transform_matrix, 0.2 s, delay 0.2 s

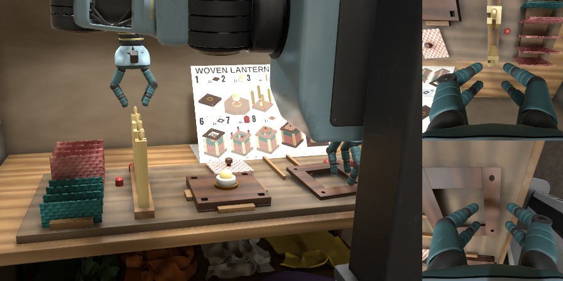R 350 -113 69, 2 0 -100, -98 -19 -2, 46, tips 19 -31 131, 19 31 131, -19 31 131, -19 -31 131. L 553 368 211, -1 -1 -100, -8 100 -1, 33, tips 18 25 131, 19 -24 131, -19 -25 131, -19 24 131. Base. Camera -502 333 414, 95 -14 -28, -15 -99 0
right matrix: 0.187 -0.982 0.023 0.350 -0.982 -0.187 0.002 -0.113 0.002 -0.023 -1.000 0.069; gripper: 0.046; thumb: 0.019 -0.031 0.131; index: 0.019 0.031 0.131; middle: -0.019 0.031 0.131; ring: -0.019 -0.031 0.131
left matrix: -0.997 -0.077 -0.008 0.553 -0.077 0.997 -0.008 0.368 0.008 -0.007 -1.000 0.211; gripper: 0.033; thumb: 0.018 0.025 0.131; index: 0.019 -0.024 0.131; middle: -0.019 -0.025 0.131; ring: -0.019 0.024 0.131
base: 0.000 0.000 0.000

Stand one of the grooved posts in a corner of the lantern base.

right matrix: 0.187 -0.982 0.022 0.350 -0.982 -0.187 0.002 -0.113 0.002 -0.022 -1.000 0.069
left matrix: -0.998 -0.068 -0.002 0.555 -0.068 0.998 -0.001 0.369 0.002 -0.001 -1.000 0.196; index: 0.019 -0.025 0.131; ring: -0.019 0.025 0.131
